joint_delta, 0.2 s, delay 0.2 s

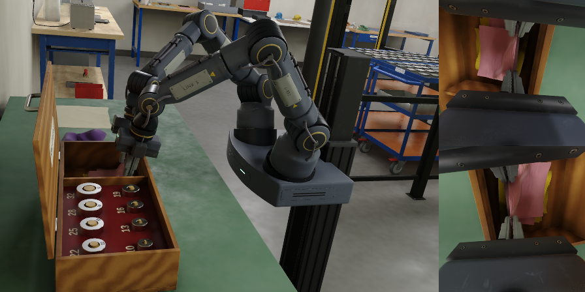R joints -28 58 3 73 -26 47 -46, 563 80 67, 20 14 -97, 98 -1 20, 5. L joints 0 39 5 90 -23 41 -74, 563 168 67, 21 -15 -97, -98 1 -21, 3. Torso joints 515. Base. Camera 723 1292 616, -32 -87 -37, -95 30 12

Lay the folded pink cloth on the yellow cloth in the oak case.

R504503507490509522493501 L500505502489505526498503
